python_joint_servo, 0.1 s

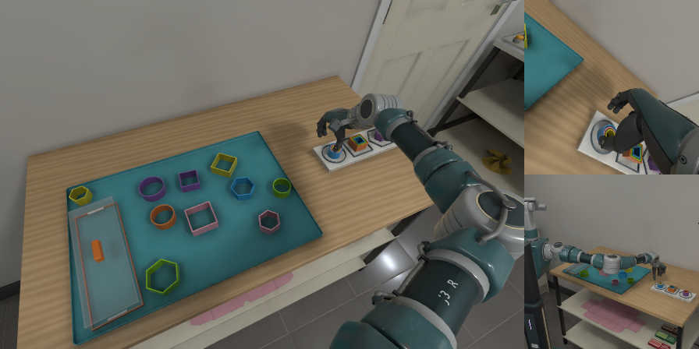R joints 107 105 -114 66 100 -45 -18, 328 -749 905, 0 -1 -100, 90 -43 0, 54, tips 15 12 125, 24 81 126, 7 81 126, -10 40 62, -21 39 56. Torso joints 683. Base. Camera 134 -172 1493, 36 -47 -80, -77 -64 3
arm.servo_j([1.867, 1.839, -1.998, 1.148, 1.738, -0.778, -0.316])
arm.gripper.move(0.054)
arm.move_thumb(0.015, 0.012, 0.125)
arm.move_index(0.024, 0.081, 0.126)
arm.move_middle(0.007, 0.081, 0.126)
arm.move_ring(-0.010, 0.040, 0.062)
arm.move_little(-0.021, 0.039, 0.056)
torso.move(0.683)
base.move(0.000, 0.000, 0.000)

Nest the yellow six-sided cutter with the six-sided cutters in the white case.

arm.servo_j([1.799, 1.834, -1.944, 1.316, 1.598, -0.758, -0.092])
arm.move_thumb(0.015, 0.013, 0.125)
arm.move_index(0.024, 0.082, 0.126)
arm.move_ring(-0.010, 0.040, 0.064)
arm.move_little(-0.021, 0.039, 0.057)
